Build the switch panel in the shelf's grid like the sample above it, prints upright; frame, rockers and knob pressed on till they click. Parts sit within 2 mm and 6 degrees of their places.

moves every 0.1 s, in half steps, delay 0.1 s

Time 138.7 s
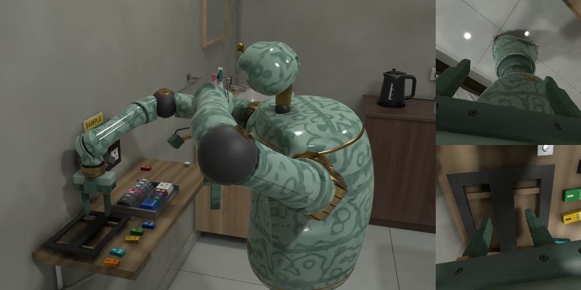C520 R414668547501600501598500483051e460595599 L500616482500600500484500599110e507563410

R500516498
R502506500
hold
R500500502500500500500
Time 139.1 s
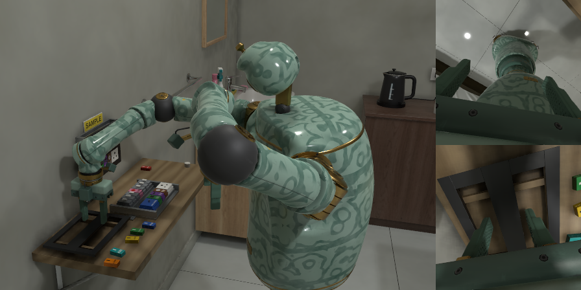C520 R413672546500600501597500474051e459597597 L500616482500600500484500599110e507563410

hold
R502502502
R502508502
R500514502
R500516500
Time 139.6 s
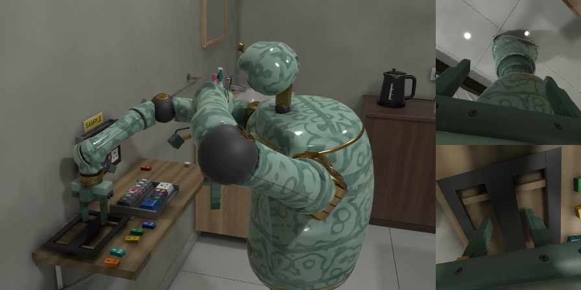C520 R413674547500600501596500474051e460597597 L500616482500600500484500599110e507563410

R500512500
R502506500
R502502500
hold
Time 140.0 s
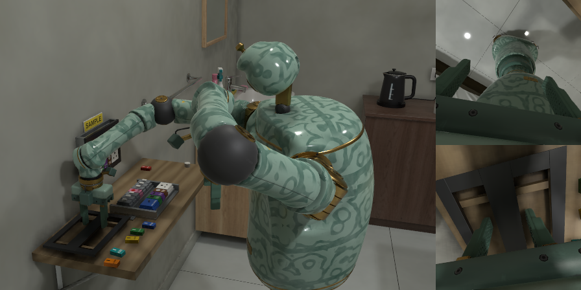C520 R413676547500600501596500474051e459599597 L500616482500600500484500599110e507563410

R500500500500500500474
hold
hold
hold
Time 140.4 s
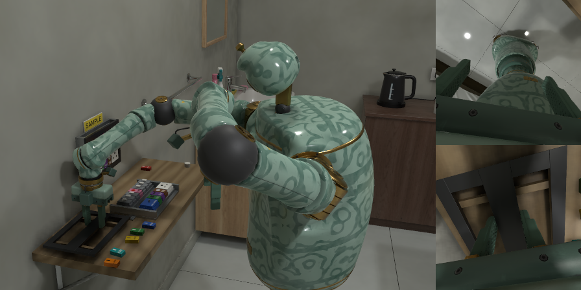C520 R413676547500600501596500474036e459599597 L500616482500600500484500599110e507563410

hold
R502488500
R502474500
R505454507
R511440518
R525450539e518462546
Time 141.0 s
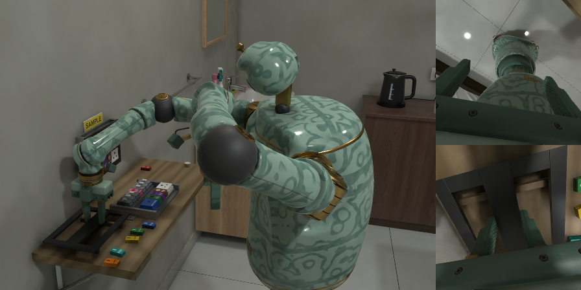C520 R413671547500600501597500474036e460596598 L499616482500600500484500599110e507563410

R538476561
R550494579
R553498587
R555500590
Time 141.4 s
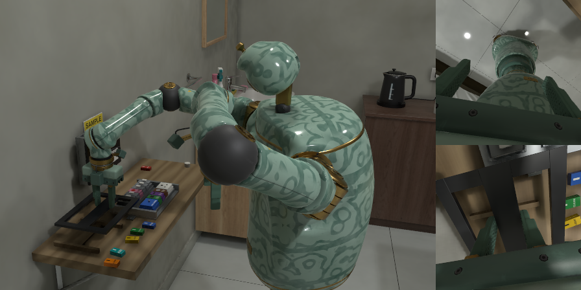C520 R420665559499600501596501474036e465591612 L500616482500600501484500599110e507563410

R555500590
R555500590
R555500588
R557500590
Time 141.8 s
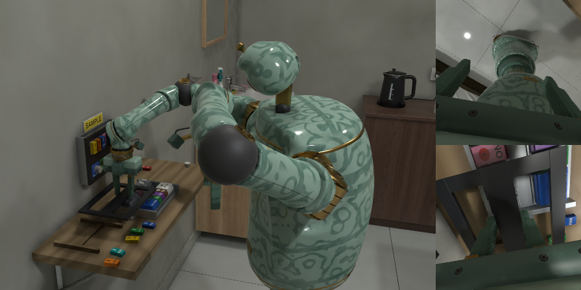C520 R431665577499600500596501474036e477592630 L500616482500600501484499599110e507563410

R557500590
R550500583
R542500568
R530502548
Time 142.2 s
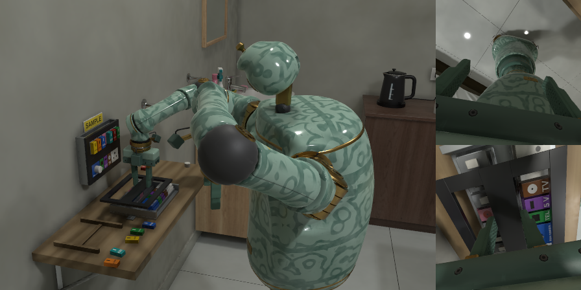C520 R442665596499600500596501474036e493595644 L500616482500600501484500599110e507563410

R516508526
R506508509
hold
hold
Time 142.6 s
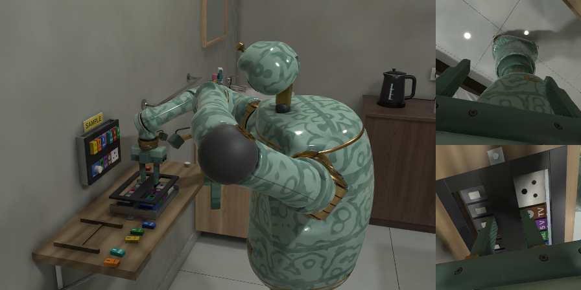C520 R446666602500600501596500474036e499597648 L500616482500600500484500599110e507563410

R502500500
R502506500
R500514498500500498500
R500514498
